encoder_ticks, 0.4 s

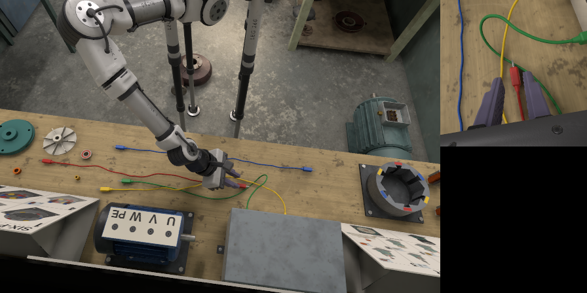R joints 44 110 -129 115 -16 20 -89, 660 152 51, -1 68 -73, 100 1 -1, 25. Torso joints 675. Camera 966 106 854, -46 -2 -89, -12 99 4
2545,3301,578,3359,1868,2279,1033,25,675

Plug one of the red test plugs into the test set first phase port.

2502,3265,551,3339,1865,2240,1030,25,676
